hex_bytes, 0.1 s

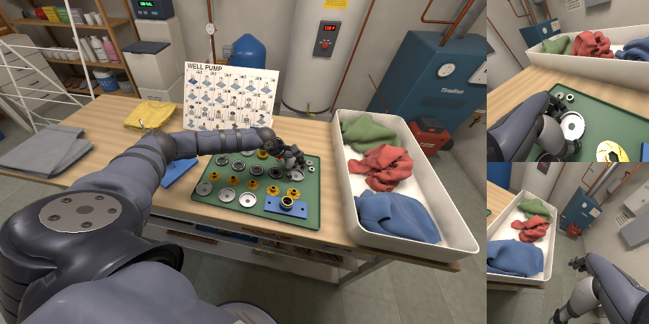R 537 311 107, 0 100 0, 59 0 81, 96, tips 15 -12 123, 21 106 124, 4 106 125, -13 107 122, -28 104 102. L 203 566 466, 24 93 -29, -76 0 -65, 35, tips 16 -11 124, 15 -78 125, 6 -43 72, -10 -40 64, -21 -39 58. Base. Head 36 47. Camera 585, 0 73 68, 100 0 0

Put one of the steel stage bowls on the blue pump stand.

80080080080080080000080080080080080080080080080080080080080080080083180B771800800800CC98008008008068137F78007FF7ED8018007E88047F97E9800800800800800
